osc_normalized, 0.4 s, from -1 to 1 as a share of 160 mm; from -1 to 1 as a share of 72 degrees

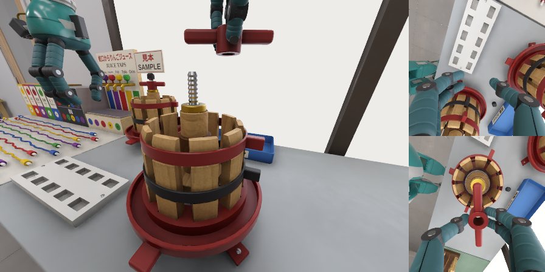R 395 124 305, 0 -1 -100, 83 55 -1, 25, tips 0 -20 145, 12 21 146, -12 21 146. L 322 414 217, 0 -1 -100, 90 44 -1, 45, tips 0 31 145, 12 -30 147, -12 -31 147. Base. Head 30 23. Camera 189 46 249, 80 46 -38, 49 -87 0

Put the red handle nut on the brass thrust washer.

[-0.125, 0.226, -0.075, 0.004, 0.005, -0.057, 0.84, 0.000, 0.000, 0.000, 0.000, 0.000, 0.000, 0.000, 0.000, 0.000, 0.000, 0.000, 0.000, 0.000, 0.000, 0.000, 0.29, 0.000, 0.000, 0.000, 0.000, 0.000, 0.000, 0.000, 0.000, 0.000, 0.000, 0.000, 0.000, 0.000, 0.000]
